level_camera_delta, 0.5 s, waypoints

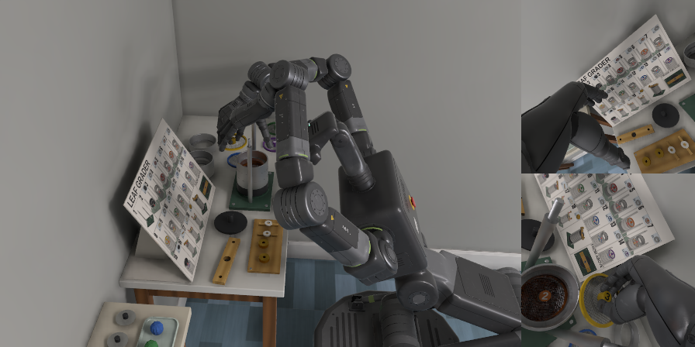R -90 958 1506, -5 99 11, -87 1 -49, 11, tips 16 33 124, 21 59 125, 4 60 126, -12 53 121, -28 55 109. L -38 782 1209, 0 100 0, 100 0 -8, 96, tips 15 12 123, 21 -106 124, 4 -106 125, -13 -107 122, -28 -104 102. Base. Camera 1132, 0 59 81, 100 0 0

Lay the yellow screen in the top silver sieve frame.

R560514449500500500489t500513497i499494498m500493498r500500500l500501500 L500500500500500500500 B500500500
